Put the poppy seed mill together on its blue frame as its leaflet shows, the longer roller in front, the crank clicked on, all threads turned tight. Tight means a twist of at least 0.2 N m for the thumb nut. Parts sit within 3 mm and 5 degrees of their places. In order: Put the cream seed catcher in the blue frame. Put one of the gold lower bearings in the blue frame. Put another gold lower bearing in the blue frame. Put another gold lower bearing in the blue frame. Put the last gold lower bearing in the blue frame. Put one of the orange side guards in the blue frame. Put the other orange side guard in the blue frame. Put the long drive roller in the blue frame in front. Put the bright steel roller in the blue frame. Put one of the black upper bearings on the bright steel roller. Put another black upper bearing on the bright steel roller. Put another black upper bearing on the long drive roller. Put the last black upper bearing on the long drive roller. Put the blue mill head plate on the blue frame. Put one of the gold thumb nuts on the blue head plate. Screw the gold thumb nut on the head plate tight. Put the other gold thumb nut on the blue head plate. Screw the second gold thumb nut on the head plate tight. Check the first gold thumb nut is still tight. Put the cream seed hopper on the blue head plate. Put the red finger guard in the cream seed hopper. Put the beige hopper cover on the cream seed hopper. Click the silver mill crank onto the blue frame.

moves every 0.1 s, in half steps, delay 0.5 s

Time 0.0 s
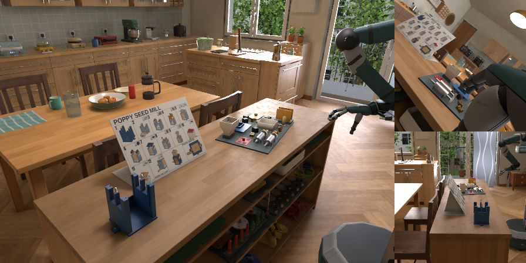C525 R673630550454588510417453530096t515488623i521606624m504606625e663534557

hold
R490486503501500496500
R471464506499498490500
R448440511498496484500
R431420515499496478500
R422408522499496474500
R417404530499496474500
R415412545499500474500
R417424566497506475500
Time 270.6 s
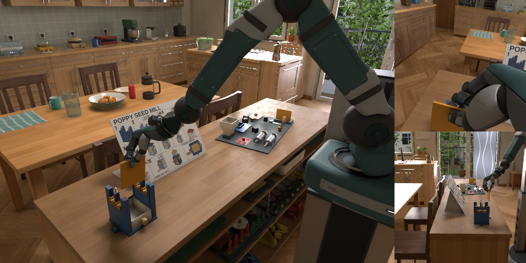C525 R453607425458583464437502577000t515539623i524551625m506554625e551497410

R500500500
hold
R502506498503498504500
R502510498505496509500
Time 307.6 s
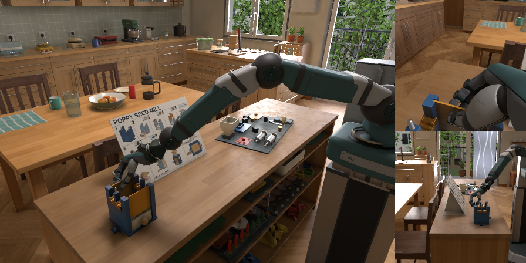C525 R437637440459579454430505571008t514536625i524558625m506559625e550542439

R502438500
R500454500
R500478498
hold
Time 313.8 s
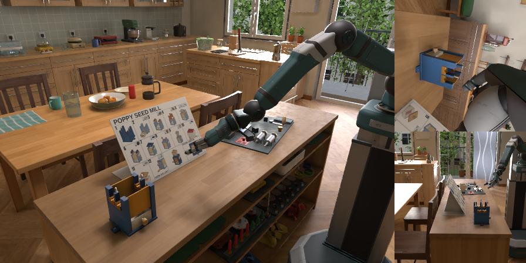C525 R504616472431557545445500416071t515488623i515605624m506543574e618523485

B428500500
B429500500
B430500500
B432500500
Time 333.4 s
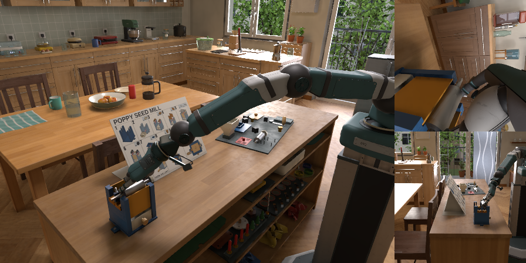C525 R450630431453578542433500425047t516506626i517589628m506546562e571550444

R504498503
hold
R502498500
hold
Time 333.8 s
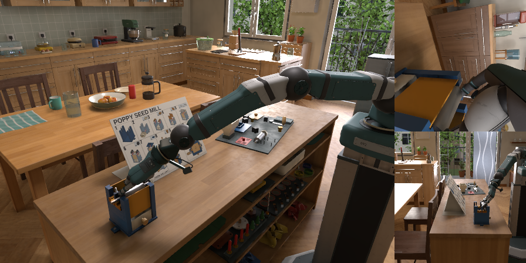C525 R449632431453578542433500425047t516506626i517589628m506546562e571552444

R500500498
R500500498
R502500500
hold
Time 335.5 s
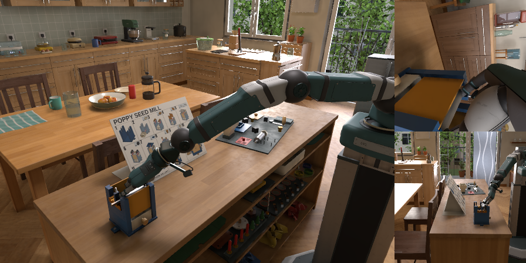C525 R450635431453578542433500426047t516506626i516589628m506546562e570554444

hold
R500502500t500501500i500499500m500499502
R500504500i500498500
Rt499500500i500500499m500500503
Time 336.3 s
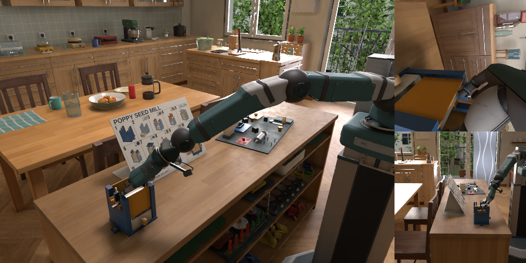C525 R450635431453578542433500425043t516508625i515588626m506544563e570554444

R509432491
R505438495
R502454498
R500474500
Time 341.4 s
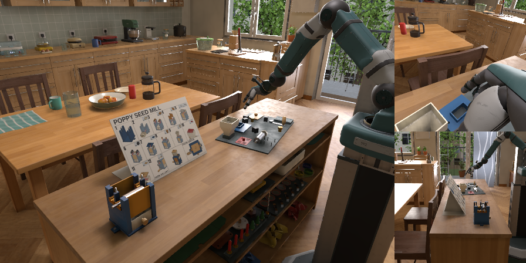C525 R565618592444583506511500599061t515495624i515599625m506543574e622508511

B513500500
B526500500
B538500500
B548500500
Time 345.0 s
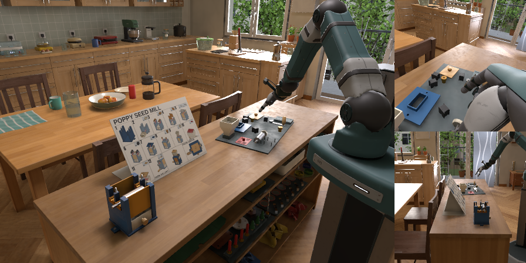C525 R587618579452583529552500585061t515495624i515599625m506543574e605508482

R504534499
hold
hold
R500500500
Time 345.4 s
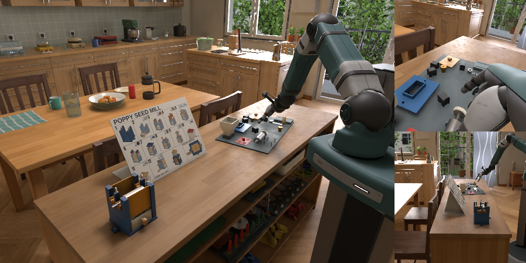C525 R588636580452583529552500585061t515495624i515599625m506543574e604520491

R500504502
R499524504
R497544508
R495552509500500502500
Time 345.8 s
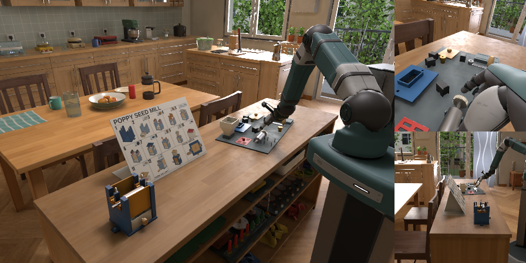C525 R588645580452583530552500585061t515495624i515599625m506543574e604527494

R493548507
R493538505
R494528503
R498516502
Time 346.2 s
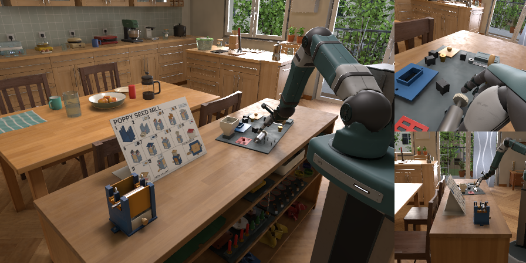C525 R588649580452583530552500585061t515495624i515599625m506543574e604529495

R500504500
hold
Rt498501500
Rt498505500i500494500
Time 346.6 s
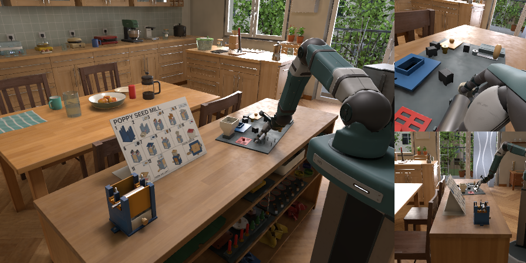C525 R586658582452582529552500585061t515495624i515599625m506543574e603538499

hold
Rt498506500i500494500
Rt498505500i500494500
Rt498505500i500494500
R502500500500500500500t498505500i500499500
Rt498505500
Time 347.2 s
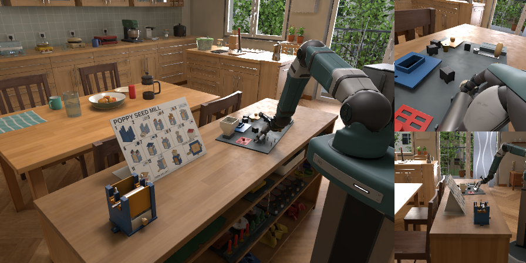C525 R586659582451582529552500585060t517495624i515597625m506543574e603540499

R500500498t498505500
Rt498505500
Rt499508500i500489500m500500499
Rt499517500i501479500m500500497
Rt499525498i501471498
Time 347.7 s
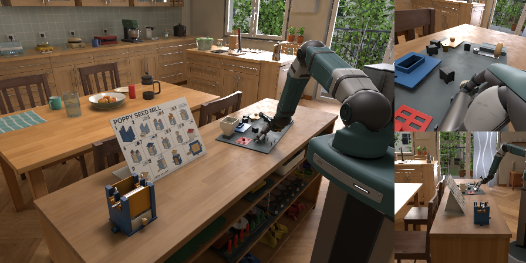C525 R586659582451582530552500585049t517503624i516591625m506543574e603540499

Rm500500497
Rt499527497i501472497m500500497
Rt500527497m500500497
Rm500500497
R500498498
R502486498m500500497
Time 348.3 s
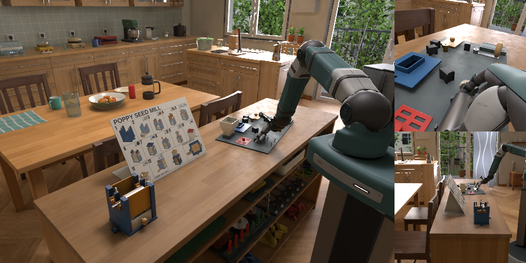C525 R586659582451582530552500585045t517506625i516589625m506543572e603540499

R502470500
R502460500m500500497
R502460500
R500476500
R500486500m500501499
hold
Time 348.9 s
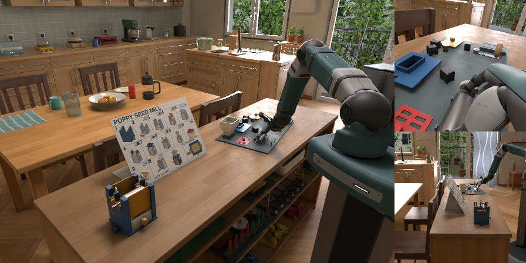C525 R586659582451582529552501585045t516506625i515589625m506543567e603539499

R502494500
R502492500
R502470500
R500442498
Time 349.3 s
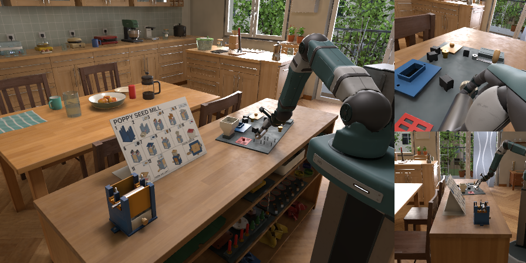C525 R586653582451582529552501585045t515506625i514589625m506543564e603534497

R500412498
R500392500
R502378500
R500372498
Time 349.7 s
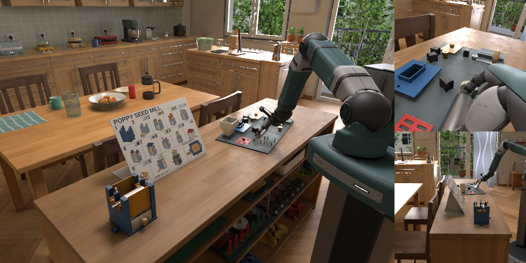C525 R586652582451582529552501585045t515506625i514589625m506544563e603534497

R498368498
R496368501
R483372506500496500500
R466376510500494500500
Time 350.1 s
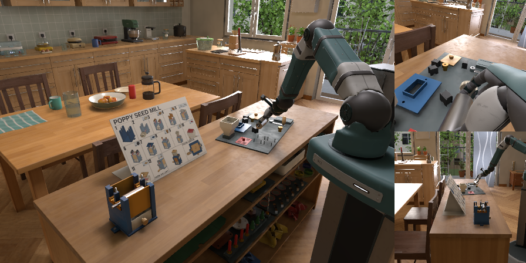C525 R586635582451582530552500585045t515506625i514589625m506544563e604521491

R441392517500490500500t504526497m500501499
R418412524498486498500
R399440529498482498500
R385462531500482500500
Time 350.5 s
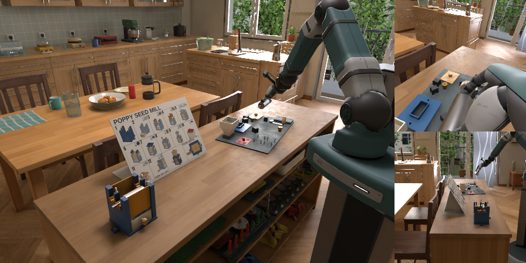C525 R586607582451582530552500585045t515506625i514589625m506544563e605504478

R379480533500482500500
R377490534500482500500
R377496534500482500500t501527497
R378498535500484500500
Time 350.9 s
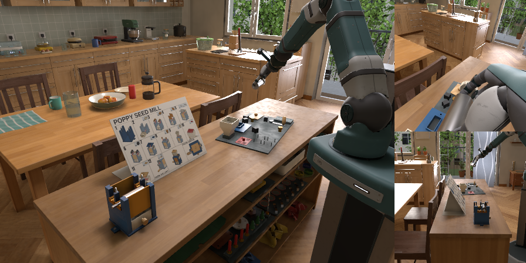C525 R574584586450583525546501589046t516506625i514589625m506545562e602498471

R387498532500486500500
R400496527502488500500
R423496520502490500500
R446496513502494500500
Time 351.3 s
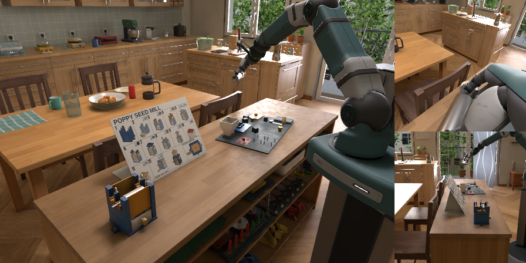C525 R548579593448584517533502594046t517506625i514589625m506545562e593505477

R473496509
hold
R502496498502500500500
hold
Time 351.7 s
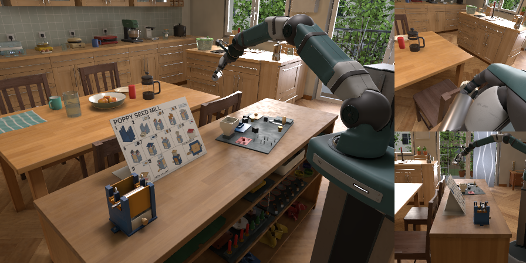C525 R523580600447584510523503597046t516506625i514589625m506545562e582521486

hold
hold
hold
hold
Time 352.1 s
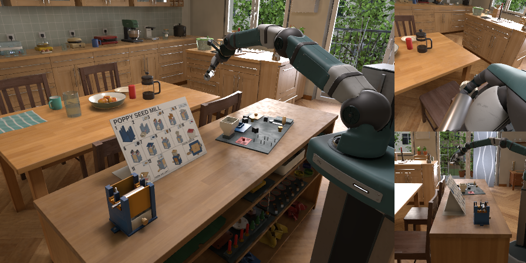C525 R516580602447584509520502598046t516506625i514589625m506545562e578529488

R504494499
hold
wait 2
R483494480500496500500
R459494456500492498500
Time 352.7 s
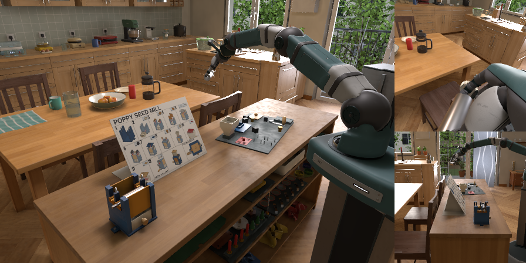C525 R516580602447584509520502598046t516506625i514589625m506545562e578529488

R436494433500486498500
R422496419500482498500
R413496412500480498500
R407494407500480498500
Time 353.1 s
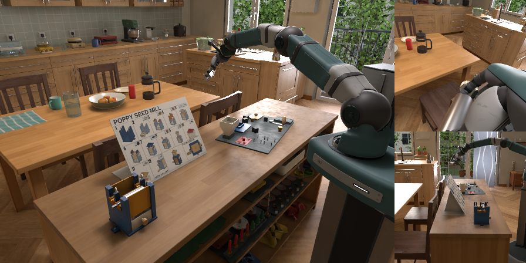C525 R516580602447584509519502598046t516506625i514589625m506545562e579529488

R408494403500480498500
R406494403501478496500
R406494403501478496500
R404496405500478498500
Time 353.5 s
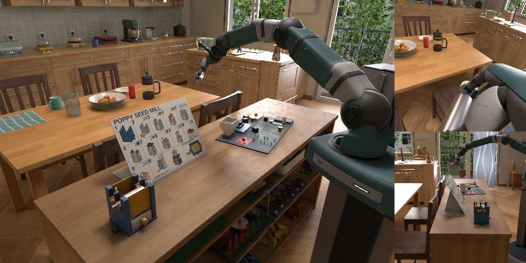C525 R501580587447585503508501600046t515506624i514589625m506545562e574522482

R404496405500478498500
R406494403500478498500
R406494403500480498500
R408494405500480498500
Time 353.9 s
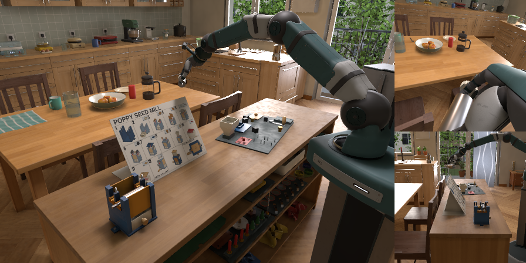C525 R480579566449586495492501600046t516506624i514589625m506545562e568517474

R411494410502480498500
R420494419502482498500
R438494435500486500500
R458496454500492500500
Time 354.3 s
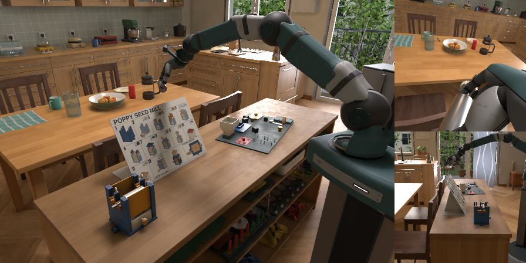C525 R459579545452587487476501597046t516506624i514589625m506545562e560517467

R479496477500496500500
R495494493
hold
hold
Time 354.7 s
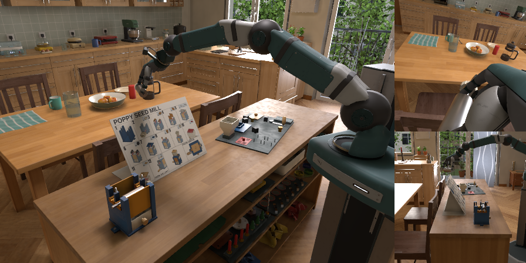C525 R441579527456588481462501593046t516506625i514589625m506545562e551522461

hold
B500500508
B500500523
R501496496 B500500539
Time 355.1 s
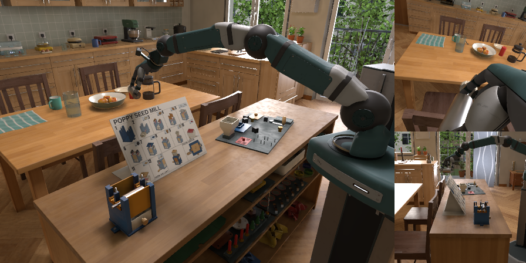C525 R437579523457588479460502591046t516506625i514589625m506545562e548525460

R501496494502498500500 B500500552
B500500561
R502494500 B500500567
R502494500 B500500569
B500500566
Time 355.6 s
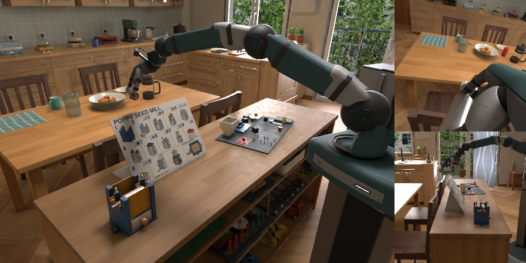C525 R434579517457588478457502590046t516506625i514589625m506545562e547525457

B500500559
B500500549
B500500536
R502496502 B500500520
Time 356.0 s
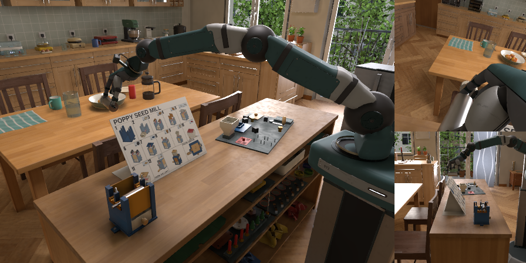C525 R420579481462588471441501581046t516506625i514589625m506545562e542525443

R501496504
R503494506 B503500499
B508500499
R500496498 B513500499
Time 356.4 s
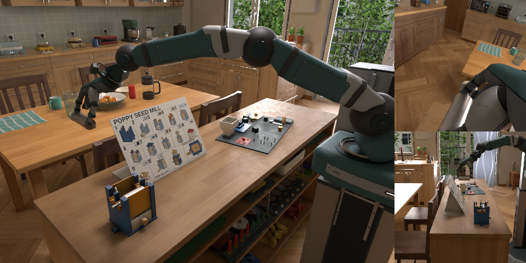C525 R413579442468588465427501569046t516506625i514589625m506545562e540525427

R499498496500500500500 B517500499
B521500499
B525500500
B529500500
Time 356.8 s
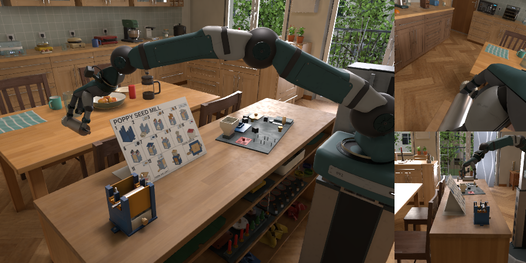C525 R413579436469588464425501566046t516506625i514589625m506545562e540525424

B533500499
B537500499
B541500499
R502496500 B545500499
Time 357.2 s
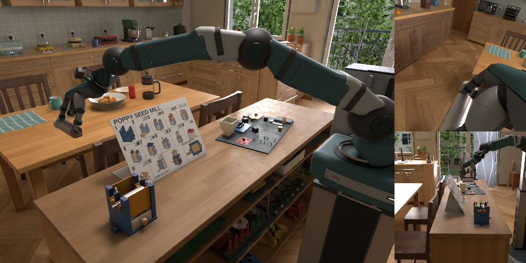C525 R408579430469588464425501566046t516506625i514589625m506545562e535525419

B548500499
B551500499
B554500499
B557500499
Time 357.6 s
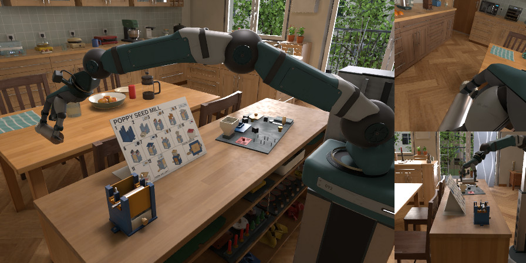C525 R398579420469588464425501566046t516506625i514589625m506545562e525525408

B560500499
B562500499
B564500499
B567500498
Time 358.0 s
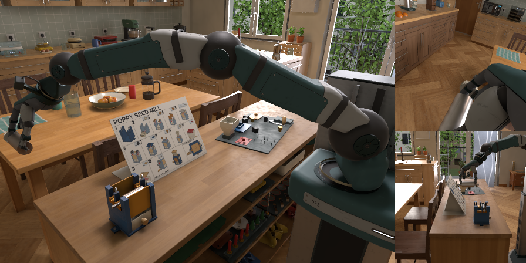C525 R384579405469588464425501567046t516506625i514589625m506545562e511525393

B569500498
B570500498
B571500499
B573500499
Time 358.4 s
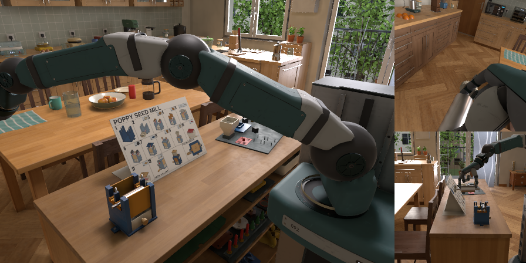C525 R366579387469588464426501567046t516506625i514589625m506545562e493525374

Rt501526497 B574500498
B574500498
B574500498
B575500499
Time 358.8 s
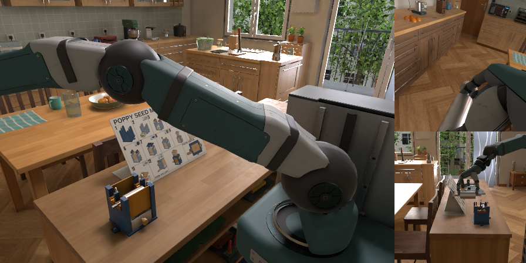C525 R345579366469588464426501567046t516506625i514589625m506545562e472525353

B575500499
B574500499
B573500498
B572500498
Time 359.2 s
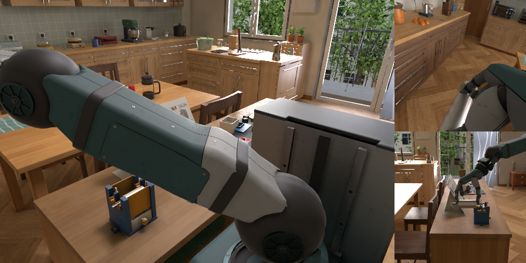C525 R323579343469588464426501567046t515506624i514589625m506545562e450525330

B571500498
B570500499
B568500499
B566500499
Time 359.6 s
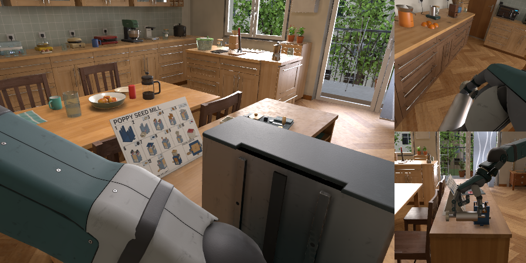C525 R300579320469588464426501568046t515506624i514589625m506545562e427525306

B564500498
B562500498
B559500499
B556500499
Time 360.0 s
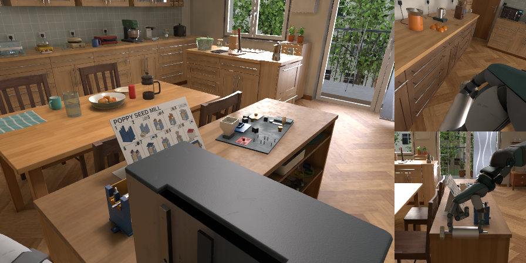C525 R279579298468588465427501568046t515506624i514589625m506545562e405525284

B553500499
B550500499
B547500499
B543500499
